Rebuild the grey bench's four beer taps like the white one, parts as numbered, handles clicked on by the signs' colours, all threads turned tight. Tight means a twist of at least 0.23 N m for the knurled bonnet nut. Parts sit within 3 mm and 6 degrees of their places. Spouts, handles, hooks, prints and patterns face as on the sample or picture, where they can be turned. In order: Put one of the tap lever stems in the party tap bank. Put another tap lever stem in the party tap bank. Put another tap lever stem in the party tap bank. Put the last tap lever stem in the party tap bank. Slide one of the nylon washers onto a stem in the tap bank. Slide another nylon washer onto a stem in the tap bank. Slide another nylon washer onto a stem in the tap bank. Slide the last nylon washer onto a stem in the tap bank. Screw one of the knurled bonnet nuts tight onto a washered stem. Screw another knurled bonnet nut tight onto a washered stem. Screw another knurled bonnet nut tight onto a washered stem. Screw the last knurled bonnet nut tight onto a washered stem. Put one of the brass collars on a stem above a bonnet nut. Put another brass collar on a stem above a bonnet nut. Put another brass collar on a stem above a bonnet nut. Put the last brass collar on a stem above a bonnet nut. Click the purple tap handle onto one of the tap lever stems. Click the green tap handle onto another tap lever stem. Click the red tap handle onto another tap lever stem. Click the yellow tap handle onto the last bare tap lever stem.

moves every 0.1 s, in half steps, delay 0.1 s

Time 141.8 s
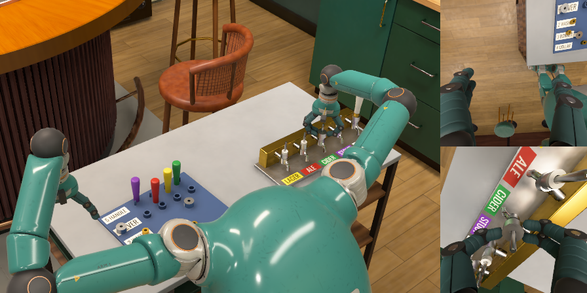C539 R598816662501600500402501519030t500475630i512523631m488521631e632740598 L420761497500600501587500549126t500575645i512426647m488426647e421738430

R502500500500420500500t500501500
R502500500500410500500t500501500
R500500500500408500500
R500500500500408500500
R500500500500410500500
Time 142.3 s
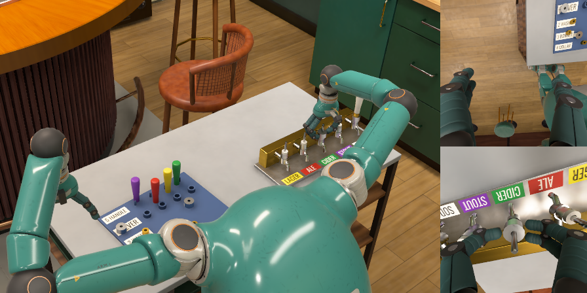C539 R598816662500600500414501449035t500473630i512525631m488525631e633741598 L420761497500600501587500549126t500575645i512426647m488426647e421738430

R500500500500410498500e498498500
R500500500500408498500t500505500i500495500m500495500
R498500500500408500500
R500502500500412500500t500505500i500495500m500495500
R500500500500424500500t500503500i500494500m500495500
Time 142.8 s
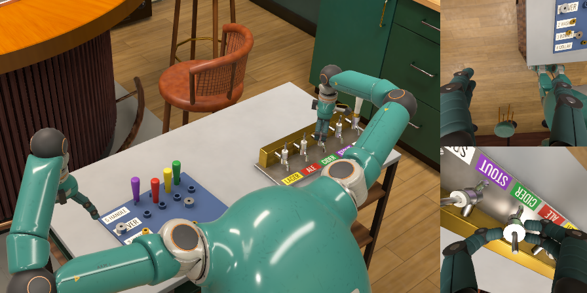C539 R598816662501600500490500400027t500477630i512522631m488521631e633742598 L420761497500600501587499549126t500575645i512426647m488426647e421738430

R500500500500440500500t500498500i500499499m500499500
R500500500500468500500t500500499i500498499m500498499
Rt500502498i500497498m500498498
Rt500504498i500495498m500496498
R500498502500502500500i500496498
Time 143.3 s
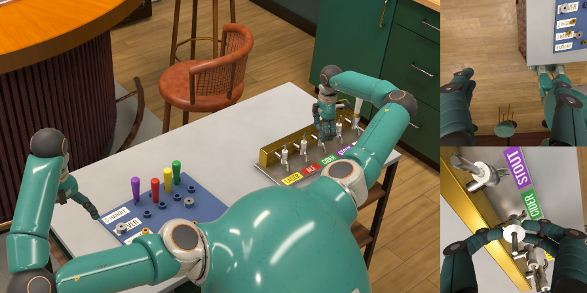C539 R598816662501600500526500403025t500478629i512520631m488519631e633742598 L420761497500600501587500549126t500575645i512426647m488426647e421738430

R500498502500514500500t500505498i500494498m500495498
R500498502500534500500
R500498502500566500500e498494498
R500498502500596502500m500494498
R498498502502608502500
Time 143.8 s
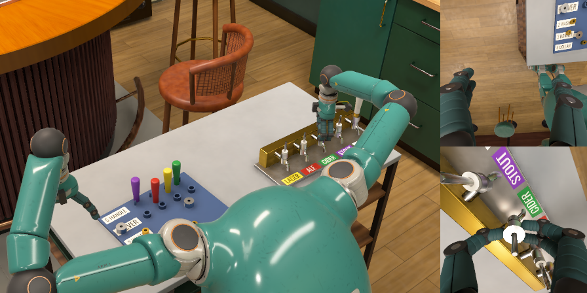C539 R599816662501600500499500400024t500478629i512519631m488520631e633742598 L420761497500600501587500549126t500575645i512426647m488426647e421738430

R496498502500610500500
R494500502500612500500e494494502
R492500504502610500500
R491498509502594502500t500503499i500500499
R491498513502572502500i500503501
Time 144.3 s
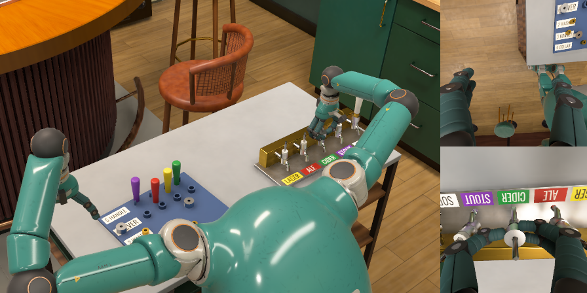C539 R600817660502600500411501455021t500480628i512513629m488522632e634741598 L420760496500600501587499549126t500575645i512426647m488426647e421738430

R493498512500542500500m500490495
Rt500504499i500500501m500489496
R495498510502504502500
Rt500505498m500490496
hold
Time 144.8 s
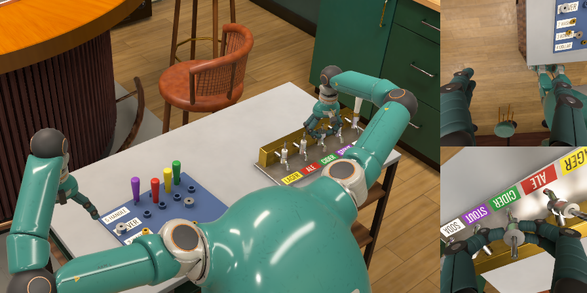C539 R599816661501600500402501478022t500479629i512514630m488521632e633741598 L420761496500600501587499549126t500575645i512426647m488426647e421738430

R497498508500502500500
hold
Rt500506497m500489494
R498498504500522500500t500512494i500496498m500485492
R498498504500548500500t500518489i500491495m500480488
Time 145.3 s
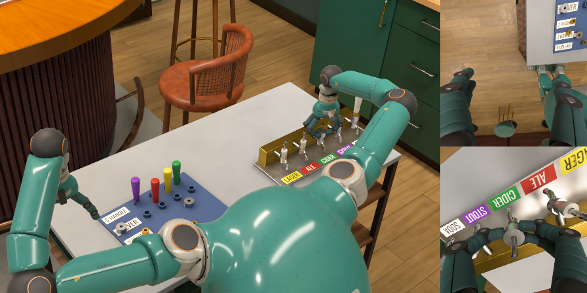C539 R599816662501600500402501480022t500479629i512514630m488521632e633741598 L420761496500600501587500549126t500575645i512426647m488426647e421738430

R498498504502562500500t500519489i500491495m500478487
R500498506502562500500t500519489i500491496m500477487
R500498506500544502500t500519489
R502498506500520502500
R502498506t500519488m500476486
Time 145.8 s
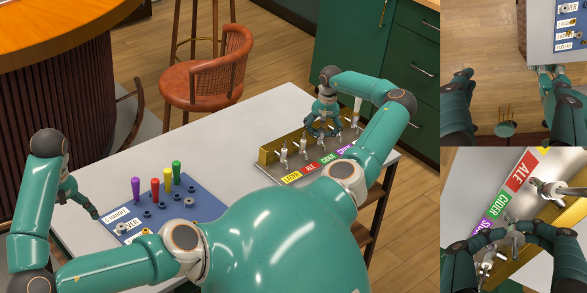C539 R598816662501600500403501522019t500480629i512511630m488521632e633741598 L420761496500600501587499550126t500575645i512426647m488426647e421738430

hold
R502498504500504500500
hold
Rt500510494i500497498m500487494
Rt500500499i500499500m500499500
Rt500498500i500502500m500501500
Rt500497500i500503500m500502500
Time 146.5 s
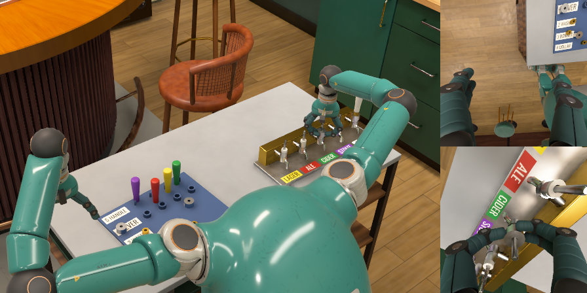C539 R598816662501600500403501525020t500480630i512511630m488522632e633741598 L420761496500600501587499549126t500575645i512426647m488426647e421738430

Rt500496500i500505500m500503500
Rt500493501i500513500m500506499
Rt500496500i500514500
Rm500502499
Ri500504500m500498499
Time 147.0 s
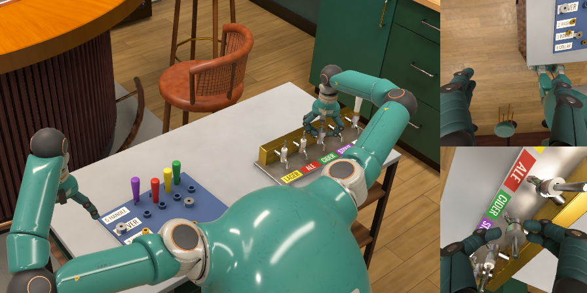C539 R599816662501600500403501526036t500473630i512524630m488528631e633741598 L420761497500600501587500549126t500575645i512426647m488426647e421738430

Ri500500501
Rt500501500
Rm500498500
Rm500499500
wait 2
R500482500
R500460500t500497500i500502500m500502500
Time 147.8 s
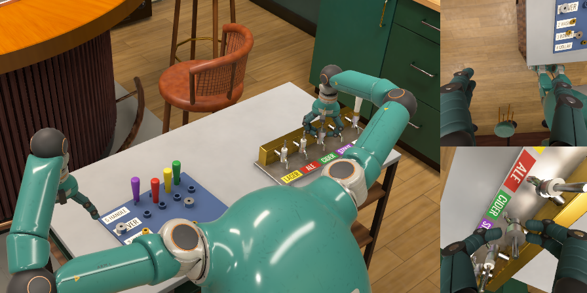C539 R598816662501600500403501526034t500474630i512525631m488525631e633741598 L420761497500600501587500549126t500575645i512426647m488426647e421738430

R498434500
R494416496t500498500e499474492
R479416485500496500500
R458428473500492500500
R435456458500486500500
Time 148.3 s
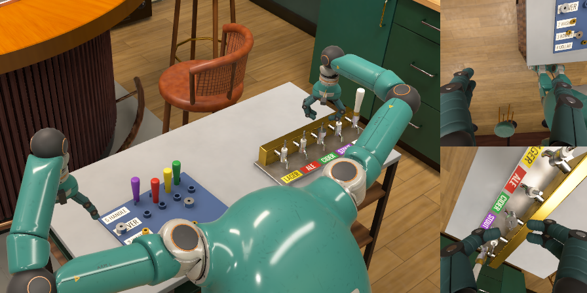C539 R595797660500600500403500524039t500471630i512527631m488527631e634736596 L420761497500600501587500549126t500575645i512426647m488426647e421738430

R419482449500480500500
R412502445500476498500
R412516443498472500500
R412524443498470500500
R412526445500470500500e465496520
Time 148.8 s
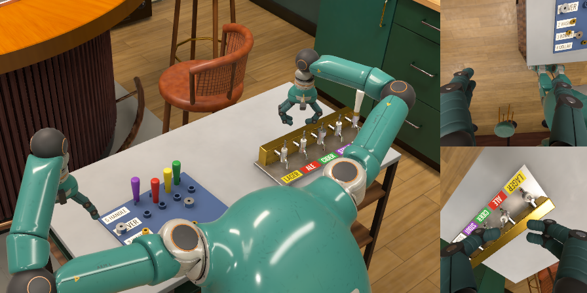C539 R573795646501600500400501502039t500471630i512527631m488527631e630734598 L420761497500600501587500549126t500575645i512426647m488426647e421738430

R412526445500470500500e457494523
R412526443498470502500e455498523
R412526443498470502500e449502525
R414526445500470500500e442502526
R414526445500470500500
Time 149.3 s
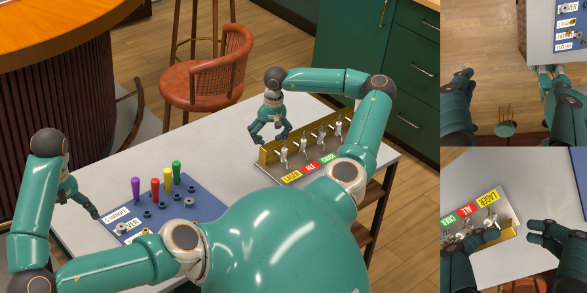C539 R546802630501600501404501471039t500471630i512527631m488527631e615733606 L420761497500600501587500549126t500575645i512426647m488426647e421738430

R414528445500470500500
R412524445500470502500
R412526445500470502500
R412526443500468500500
R414526443498470500500e412510510
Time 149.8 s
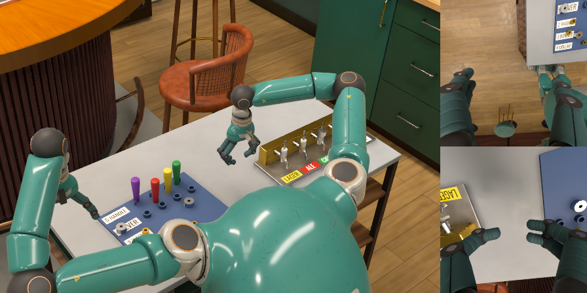C539 R521810615501600501417502444039t500471630i512527631m488527631e594737612 L420761497500600501587500549126t500575645i512426647m488426647e421738430

R414526445498470500500e412508504
R414526445500472502500
R412526445500476502500
R415526447500480500500
R427532453500486500500
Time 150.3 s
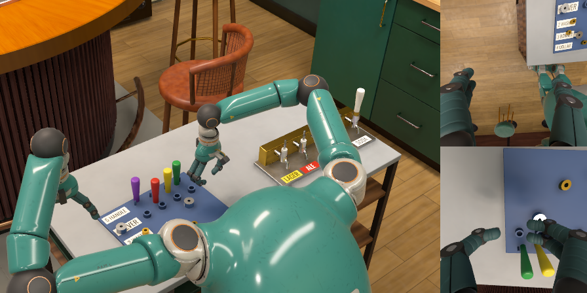C539 R497817600501600501433501426039t500471630i512527631m488527631e568741611 L420761497500600501587500549126t500575645i512426647m488426647e421738430

R441536462500492502500
R462534476
R481526489
R494516496
hold
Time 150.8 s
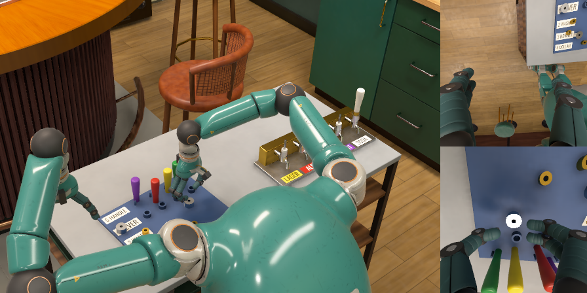C539 R488825594500600501436501424039t500471630i512527631m488527631e558746609 L420761497500600501587500549126t500575645i512426647m488426647e421738430

hold
hold
R502508500
R502518498
R500528498
R500534500500498500500
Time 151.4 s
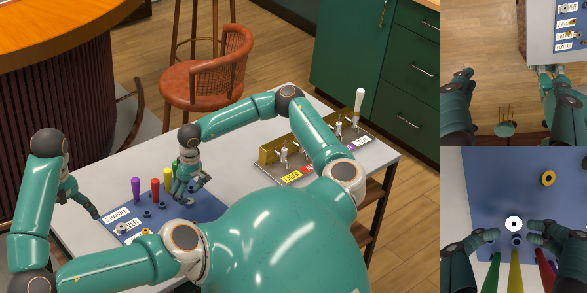C539 R488828594500600501436501424039t500471630i512527631m488527631e558747609 L420761497500600501587500549126t500575645i512426647m488426647e421738430

R500534500
R500528500t500506500i500495500m500496500
R500518500m500495500
R500510500i500495500m500495500
R500506500t500503500i500495500m500495500
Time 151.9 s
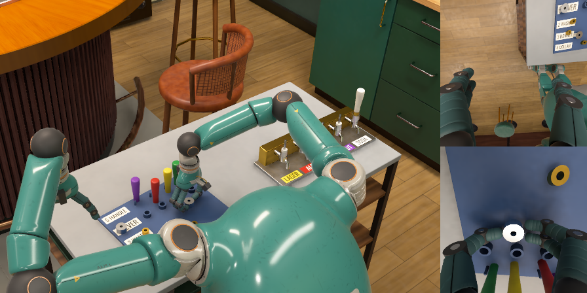C539 R488835594500600501436501423031t500476630i512523631m488524631e557752609 L420761497500600501587500549126t500575645i512426647m488426647e421738430

Rt500497500i500495500m500495500
Ri500495500m500495500
Rt500499500i500499500m500500499
Rt500504498i500498498m500498498
Rt500509496i500496497m500496497
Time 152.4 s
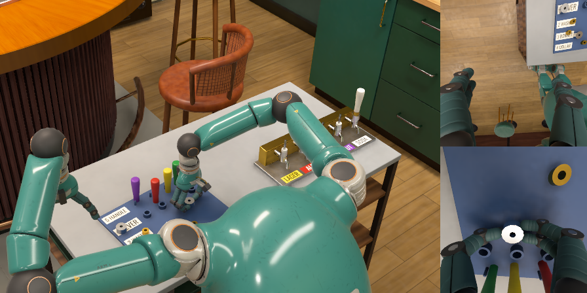C539 R488835594500600501436501423027t500475630i512518631m488519630e557752609 L420761497500600501587500549126t500575645i512426647m488426647e421738430

Rt500510495i500493496m500493497
Rt500508497
R500496500t500509497i500491496m500492497
R500486500
R502474502
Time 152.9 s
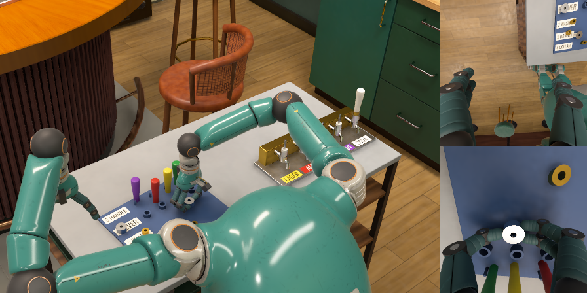C539 R488834594500600501436501423024t500478629i512518630m488519630e557751609 L420761497500600501587500549126t500575645i512426647m488426647e421738430

R508456507
R521442515e526458504
R548436531500494500500
R571438550500490500500
R588450561500486500500
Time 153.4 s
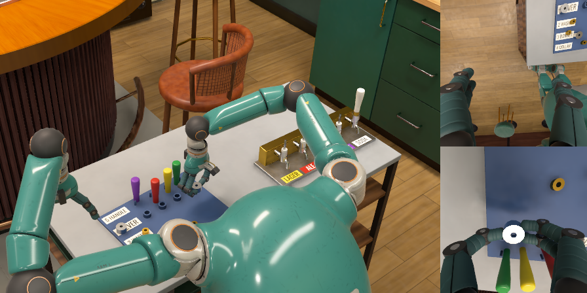C539 R496821599500600501438501421024t500478629i512518630m488519630e564744610 L420761496500600501587499549126t500575645i512426647m488426647e421738430

R594460566500482500500
R596466568498480498500
R596468566498478498500
R596468566500478500500e596486490
R596468568500478500500e591484484
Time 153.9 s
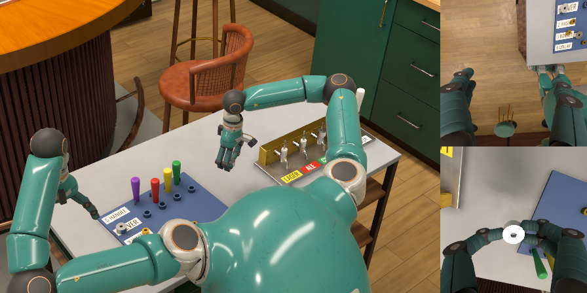C539 R525809619500600500455500411024t500478629i512518630m488519630e598738611 L420761497500600501587499549126t500575645i512426647m488426647e421738430

R596468566500476500500e583488479
R596466568500476500500
R596472568500476498500
R594468568500476500500
R596468566500478500500
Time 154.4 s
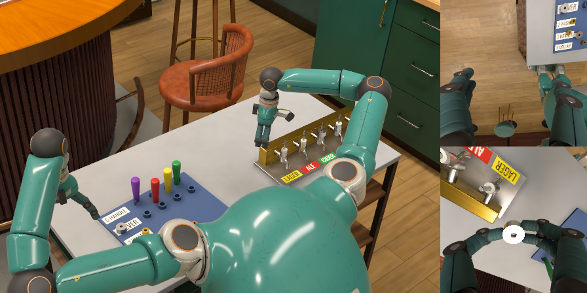C539 R549802635499600499474499403024t500478629i512518630m488519630e616736606 L420761497500600501587499549126t500575645i512426647m488426647e421738430

R596466568500478500500
R596468568500476498500
R596468566500476498500
R594468566500476500500e515492489
R596468568500476500500
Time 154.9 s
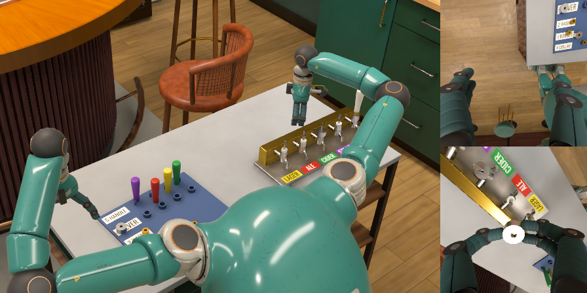C539 R579792655499600498497498400024t500478629i512518630m488519630e628735600 L420761497500600501587499549126t500575645i512426647m488426647e421738430

R596470568500476500500
R596476568500478498500
R594490568500482498500
R590508564500486498500
R571534550500490498500
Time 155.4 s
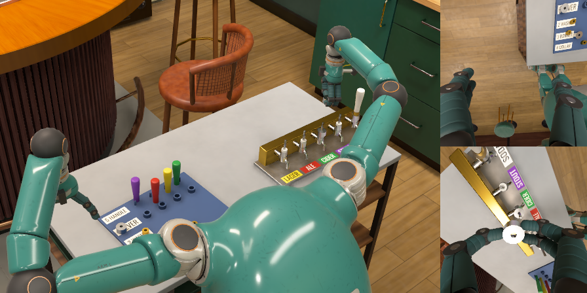C539 R605788672499600496515496401024t500478629i512518630m488519630e624738603 L420761497500600501587499549126t500575645i512426647m488426647e421738430

R546552533502494500500
R523550519
R508536507
R500520502
hold
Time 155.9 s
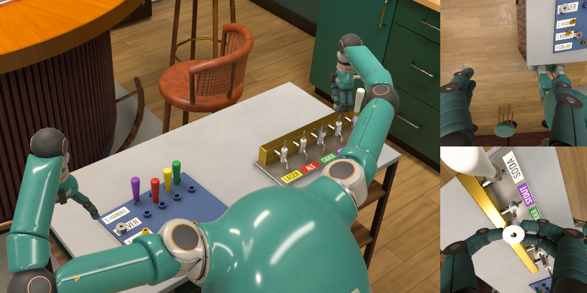C539 R612798677499600497518497402024t500478629i512518630m488519630e622742605 L420761497500600501587500549126t500575645i512426647m488426647e421738430

hold
hold
R510504499502500498500
R518510497502500496500
R516516497
R510516497
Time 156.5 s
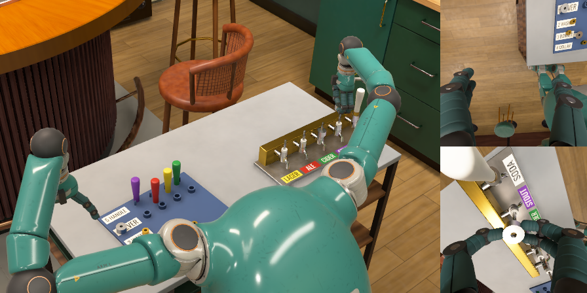C539 R614799677501600498518498402024t500478629i512518630m488519630e624743604 L420761497500600501587499549126t500575645i512426647m488426647e421738430

R506516500
R502514500
R500514500t500508497m500491496
R500514500
R500520500
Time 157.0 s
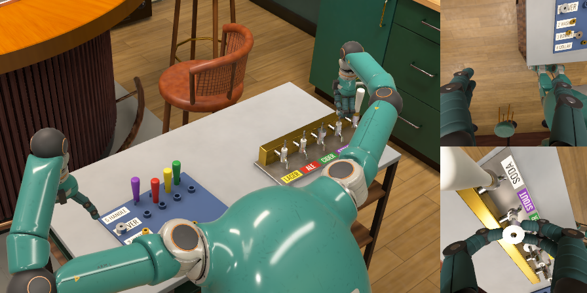C539 R615804677501600498518497402024t500478629i512518630m488519630e625744604 L420761497500600501587500549126t500575645i512426647m488426647e421738430

R500526500
R500530500
R500532500
R500530500
R500526500
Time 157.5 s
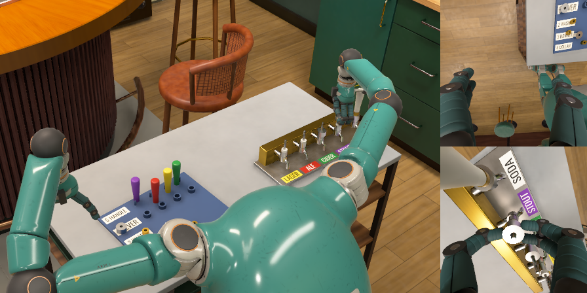C539 R616811677501600498518497402024t500478629i512518630m488518630e625747604 L420761497500600501587500549126t500575645i512426647m488426647e421738430

R500518500
R500512500
R500506500
hold
hold
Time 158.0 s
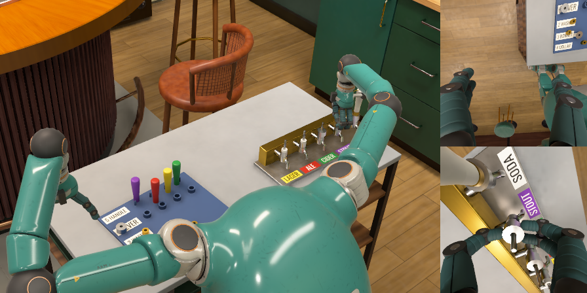C539 R616815676501600498518498402024t500478629i512518630m488518630e625748604 L420761496500600501587499549126t500575645i512426647m488426647e421738430

R500504500500514500500e498492500
R500504500502536498500
R500504502502566498500t500507498i500492497m500492497
R500504502500592498500
R500504502500606498500i500493497
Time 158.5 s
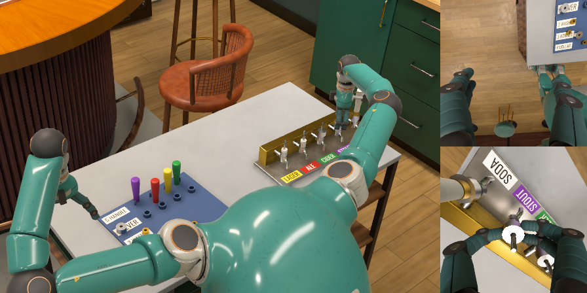C539 R615815676502600498473498404024t500477629i512518630m488518630e625747605 L420761496500600501587499549126t500575645i512426647m488426647e421738430

R500504502502608498500
R500504502502608498500
R502504502502608498500
R502504502502608498500
R502504502502608498500
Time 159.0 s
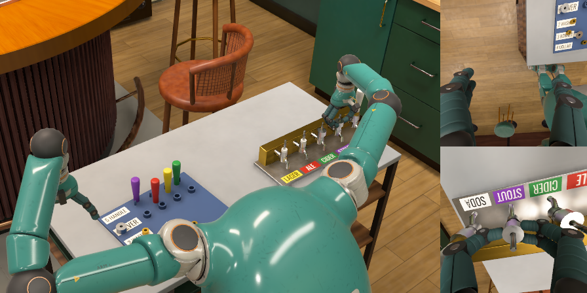C539 R615815676502600498408501462024t500477629i512518630m488518630e625747604 L420761496500600501587499549126t500575645i512426647m488426647e421738430

R502504502500608498500
R502504500500608498500e494492504
R502502500500608498500
R502502500500606498500
R502504500500590498500
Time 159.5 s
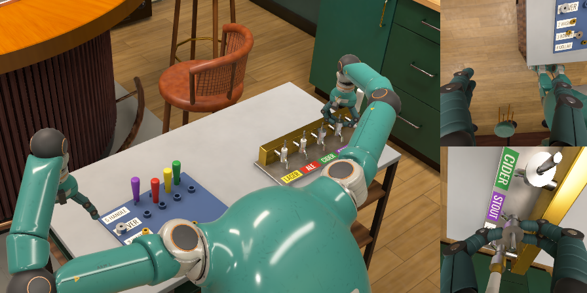C539 R615815677501600498424502565024t500477630i512518630m488518630e624745605 L420761497500600501587499549126t500575645i512426647m488426647e421738430

R502502500500570498500
R502502500500540498500
hold
hold
Rt500506498i500495499m500495498
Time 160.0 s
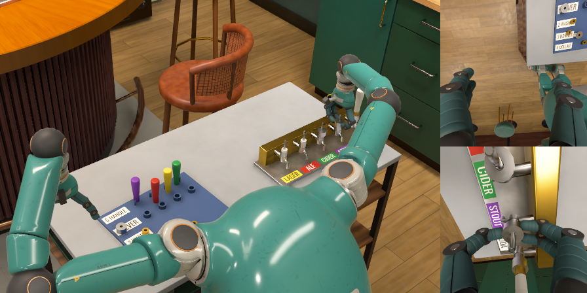C539 R615815677501600498449502586024t500477630i512518630m488518630e624745605 L420761496500600501587499549126t500575645i512426647m488426647e421738430

Rt500502499i500498499m500498499
R502504498500496500500t500499500i500501500m500501500
R502504498500494500500t500498500i500502500m500502500
R502500500500482500500t500496500i500503500m500503500
R502498500502464500500t500495500i500504500m500504500
R502498500502436502500t500497500
R500498500500410502500t500499500i500504500m500503500
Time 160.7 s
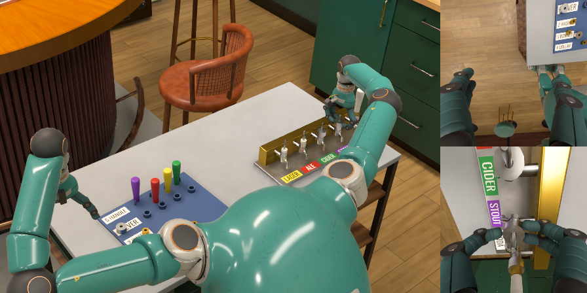C539 R616815677501600500432501574032t500473630i512522630m488522630e626745604 L420761497500600501587500549126t500575645i512426647m488426647e421738430

R500500500500398500500t500501500
R500500500500394500500
R500500500500394500500m500501501
R500500500500394500500t500501500e500498500
R500500500500394500500
